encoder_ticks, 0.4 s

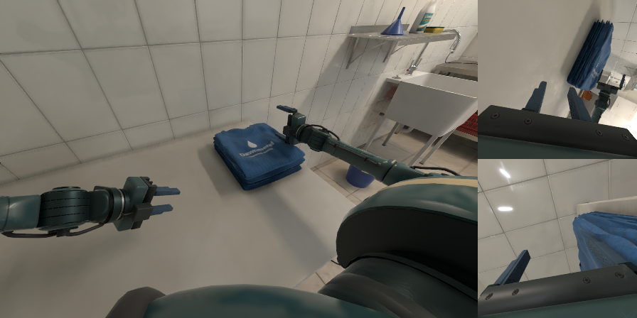R joints 14 66 -20 87 -1 -6 -21, 606 -500 953, 99 0 -12, -12 1 -99, 110. L joints 111 31 -132 115 -130 7 -42, 442 -10 914, 26 -72 -64, 21 -61 77, 41. Torso joints 359. Base. Head -28 40. Camera 104 -40 1297, 68 -36 -64, -47 -88 0
2210,2801,1824,3042,2041,1983,1805,110,3312,2395,541,3359,571,2122,1572,41,359,0,0,2048,1729,2503

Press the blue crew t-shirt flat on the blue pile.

2213,2797,1822,3014,2039,2008,1804,110,3311,2395,541,3359,571,2122,1573,41,359,0,0,2048,1730,2503
